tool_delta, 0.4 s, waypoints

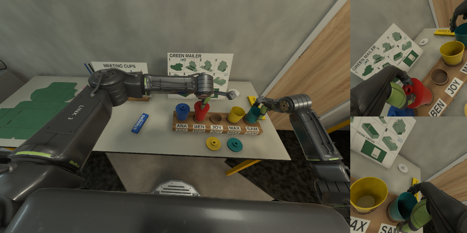R 451 514 397, 0 100 1, 26 -1 97, 84, tips 15 -3 124, 24 97 126, 6 97 125, -10 40 66, -21 39 59. L 147 458 410, 0 100 -1, -36 -1 -93, 20, tips 15 -28 124, 23 -61 125, 6 -65 126, -10 -43 56, -22 -42 51. Base. Head 3 54. Camera 632, 0 81 59, 100 0 0

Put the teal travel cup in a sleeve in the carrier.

R500500500500500500501t500500500i500500500m500501500r500500500l501500499 L501500504500500500485t500487497i499504499m499509497r500500500l500500500 B500500500
